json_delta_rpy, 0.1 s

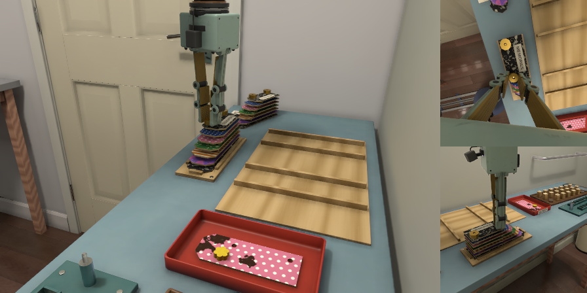R 498 538 1029, 0 0 -100, 93 -37 0, 27. Camera 808 -215 1302, -32 86 -41, 94 35 1

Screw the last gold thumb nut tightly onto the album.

{"arm": {"grip": 0.10}}
